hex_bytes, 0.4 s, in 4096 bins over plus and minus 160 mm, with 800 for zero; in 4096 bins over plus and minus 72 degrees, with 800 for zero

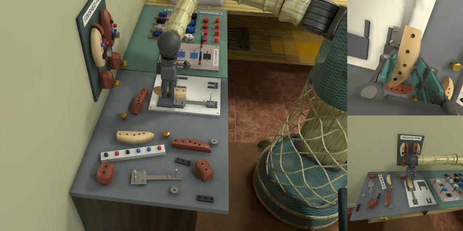R -6 859 990, 0 100 0, -12 0 -99, 42. Base. Camera 953, 1 71 70, 100 -2 0

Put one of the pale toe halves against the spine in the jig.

8077F9894800800800B55800800800
